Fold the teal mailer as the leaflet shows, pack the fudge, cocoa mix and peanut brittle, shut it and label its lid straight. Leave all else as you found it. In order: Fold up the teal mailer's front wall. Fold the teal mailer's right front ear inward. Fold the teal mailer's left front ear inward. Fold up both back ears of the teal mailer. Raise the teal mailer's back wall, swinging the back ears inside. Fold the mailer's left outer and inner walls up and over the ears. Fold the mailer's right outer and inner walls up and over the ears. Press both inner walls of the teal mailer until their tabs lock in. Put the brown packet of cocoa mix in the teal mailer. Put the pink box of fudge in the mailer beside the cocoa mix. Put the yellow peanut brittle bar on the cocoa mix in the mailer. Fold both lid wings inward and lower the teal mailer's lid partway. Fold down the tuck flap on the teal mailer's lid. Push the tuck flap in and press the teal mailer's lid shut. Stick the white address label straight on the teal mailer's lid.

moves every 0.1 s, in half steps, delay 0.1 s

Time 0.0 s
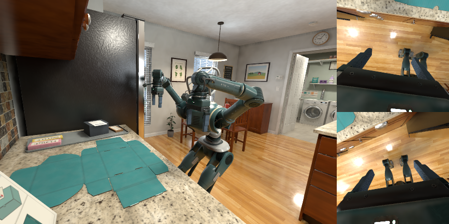C511 R480540513500600499457501590110e491500587 L532549418499600500457499590110e603513436

hold
R500498500 L500498500
R500490500e500490500 L500490500e500490500
R500480500e500478500 L500480500e500478500
R500470500e500468500 L500470500e500470500
R500462500e500464500 L500462500e500464500
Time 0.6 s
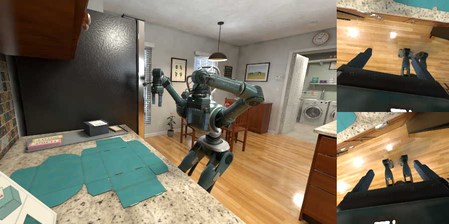C511 R480537513500600499457501590110e491496587 L532546418499600500457499590110e603509436

R500454500e502460499 L500456500e498458501
R500450500e502458499 L500450500e497456502
R500452500e502458499 L500452500e498456501
R500458500e500460500 L500458500e500458500
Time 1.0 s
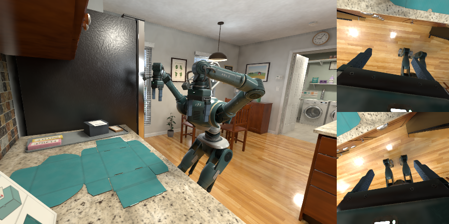C511 R480528513500600499457501590110e491489587 L532537418499600500457499590110e603502437

R500462500e500460500 L500460500e500460500
R500460500e500460500 L500460500e500460500
R500462500e500460500 L500462500e500460500
R500460500e500460500 L500460500e500460500
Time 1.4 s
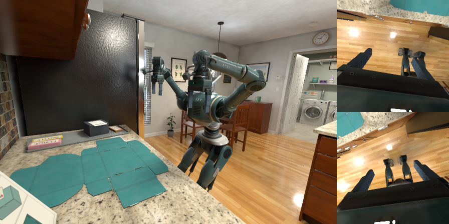C511 R480517513500600499456501590110e491478587 L532526418499600500457499590110e602490437

R500462500e500460500 L500462500e500460500
R500460500e500460500 L500460500e500460500
R500462500e500460500 L500460500e500460500
R500460500e500460500 L500460500e500460500
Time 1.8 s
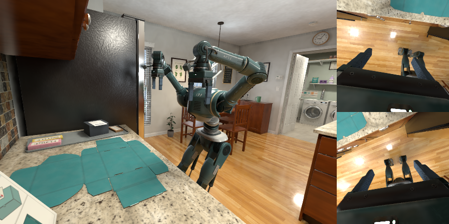C511 R480510513500600499456501590110e491471587 L532519418499600500457499590110e602484437

R500460500e498460501 L500462500e502460499
R500458500e500458500 L500458500e500458500
R500458500e500458500 L500458500e500458500
R500460500e500460500 L500460500e500460500
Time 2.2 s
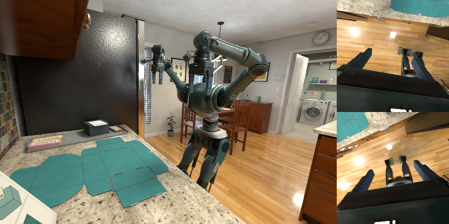C511 R480499513500600499457501590110e491460587 L532508418499600500457499590110e602472437

R500460500e500460500 L500462500e500460500
R500460500e500460500 L500462500e500460500
R500460500e500460500 L500460500e500460500
R500462500e500460500 L500460500e500462500
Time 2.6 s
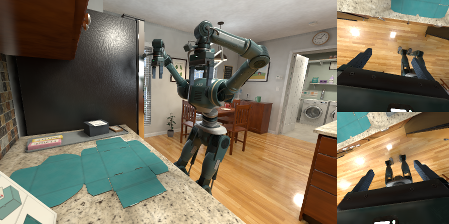C511 R480490513500600499457501590110e491451587 L532500418499600500457499590110e602463437

R500464500e498462501 L500462500e502462499
R500468500e497462502 L500470500e503464498
R500478500e497466502 L500478500e503470498
R500488500e498482501 L500488500e502484499
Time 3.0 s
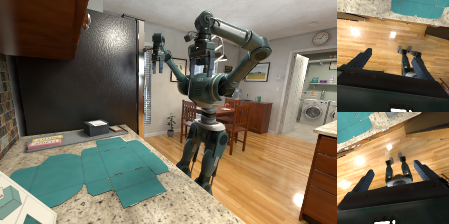C511 R480483513500600499456501590110e491444587 L532493418499600500457499590110e603457436

hold
hold
hold
hold
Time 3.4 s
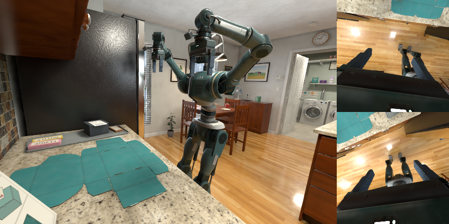C511 R480482513500600499457501590110e490442587 L532491418499600500457499590110e603455436

B501501500
B504504501
B508508503
B512513504
B516518505
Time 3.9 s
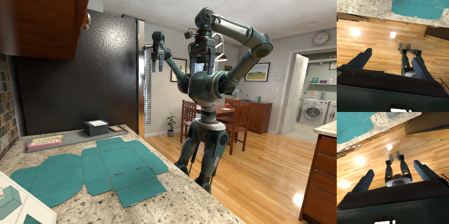C511 R479482511500600499456501590110e490442584 L532491416499600500456500590110e603455434

B521523506
B524526507
B527529508
B529532509
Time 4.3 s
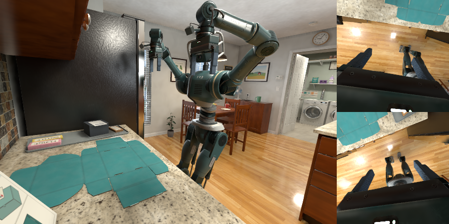C511 R476482494500600499454501589110e484442565 L531491400499600500454499589110e601455418

B531534509
B532535510
B533536510
B533536510
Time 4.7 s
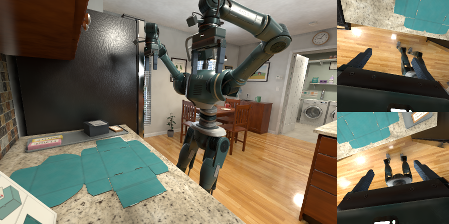C511 R472482471500600499452501587110e478442542 L530491379499600500452499588110e599455399

B533536510
B533536510
B532534510
B529532509
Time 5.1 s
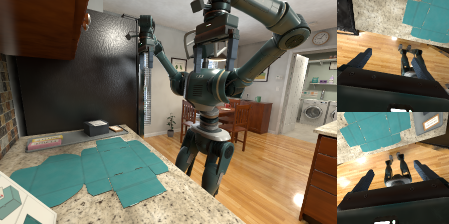C511 R468482447500600499449501586110e472442518 L529491356499600500449499586110e598455379

B526529508
B523525507
B520522506
B517518505
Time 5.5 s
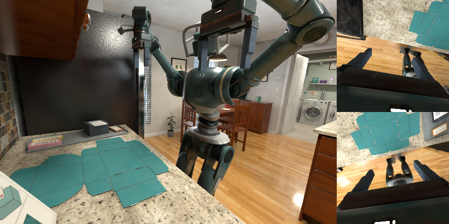C511 R467482430500600499447501585110e469442505 L529491341499600500447499585110e597455367

B513514504
B508509503
B504504501
hold
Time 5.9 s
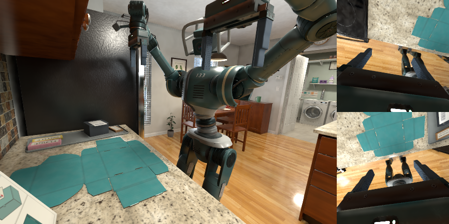C511 R466482420500600499446501584110e468442495 L529491332499600501446499584110e597455359

R499500503
hold
hold
hold
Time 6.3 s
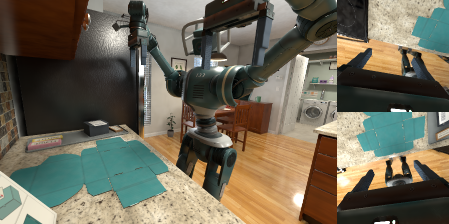C511 R465482420500600499446501584110e467442495 L529491332499600500446499584110e597455359

hold
L502504499501502502500
L505508494503504508500
L508514487503504512500e524516496
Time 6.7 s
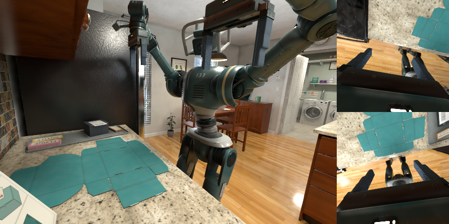C511 R465482420500600499446501584110e467442495 L529491332499600501447499585110e597455358

L509520484503506515500e528518498
L507524485505510518500e535530495
L505532487507512524500e539540493
L503538486508514529500e542550491
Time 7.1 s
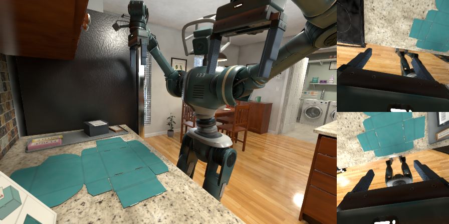C511 R465482420500600499446501584110e467442495 L531496328485599505453488588110e606463357

L495542489507516532500e541558489
L485548493505520535500e540568487
L473552499506522540500e534578486
L460550508505524543500e523586484
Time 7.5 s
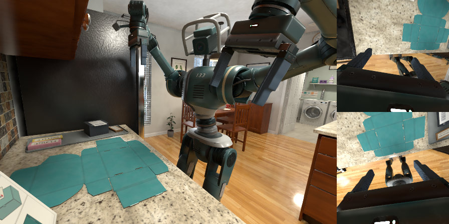C511 R466482420500600499446501584110e467442495 L529506327461591514471474592110e614478354

L445548519505528545500e513592484
L432544528503528547500e499598481
L423540536503526547500e485602481
L416538541502526542500e469598480
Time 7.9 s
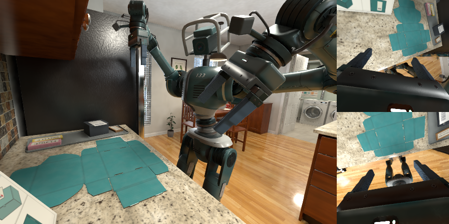C511 R466482420500600499446501584110e467442495 L518516330439575525497466594110e615494351

L413542540502526535500e450596481
L409544541500524529500e434590482
L408560539501522519500e426584488
L409570541498522508500e413570490
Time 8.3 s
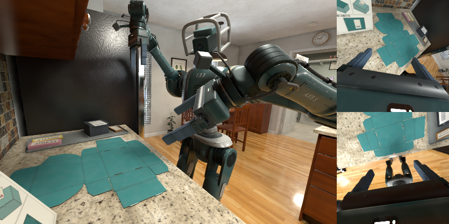C511 R466482420500600499446501584110e467442495 L499525340427556540525467591110e605515347

L411578547494524499500e403558494
L411584554490526492500e397546498
L412582563486528490500e393534503
L417576569482530488500e392522509
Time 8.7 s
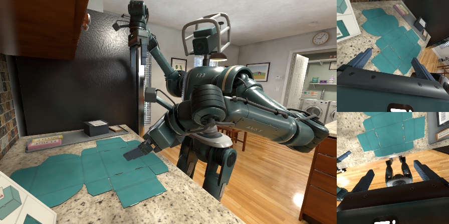C511 R466482420500600499446501584110e467442495 L476544352437558552545472585110e577531346

L423568572478530486500e393510513
L431558572475530485500e396502518
L438550569472530488500e401494522
L444540563470530489500e410486525
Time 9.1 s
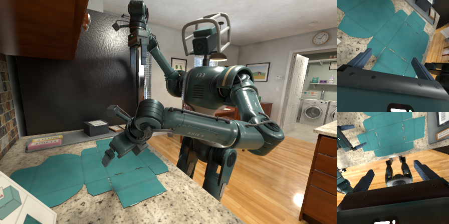C511 R466482420500600499446501584110e467442495 L459558369457572554562480576110e554531350

L454532556472526490500e419484527
L461524549470524492500e429480527
L465518541471522493500e433476526
L471512532474520494500e442476525
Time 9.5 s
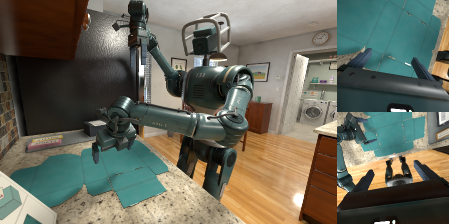C511 R466482420500600499446501584110e467442495 L449565381473586543576492564110e537527356

L477508523478516496500e454480522
L481504518481512496500e466482518
L487504513486508497500
L491502508492506498500
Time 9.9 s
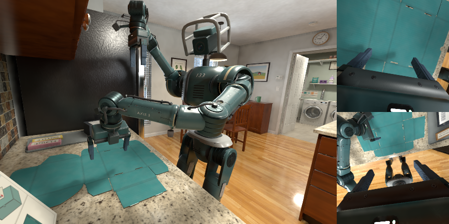C511 R465482420500600499446501584110e467442495 L444567386480592532582498557110e530524359

L495500503494504499500
hold
hold
hold
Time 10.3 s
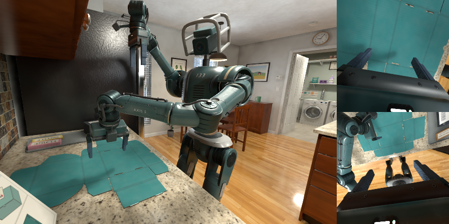C511 R466482420500600499446501584110e467442494 L443567387482594528584500554110e528523361

R502502499
R505504494498502497500
R514508488493504490500
R522512480491506484500
R532516473489506481500
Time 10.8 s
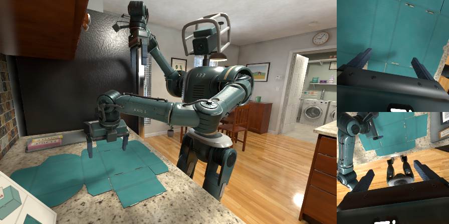C511 R468483418505600496448506585110e466444494 L443567387482594529584500554110e528523361

R541518467486510476500
R549516462485514467500e480518499
R557512459484518460500e479520498
R563508454483522454500e474526498
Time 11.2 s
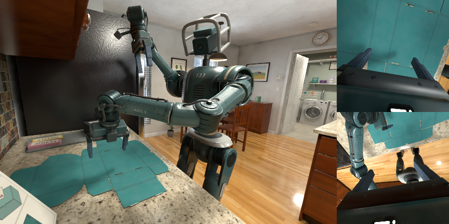C511 R477487410525595484459525588110e462448493 L443567387482594529584500554110e528523361

R571498451485526447500
R571486451488530440500
R570474450490536432500
R563462450497540425500
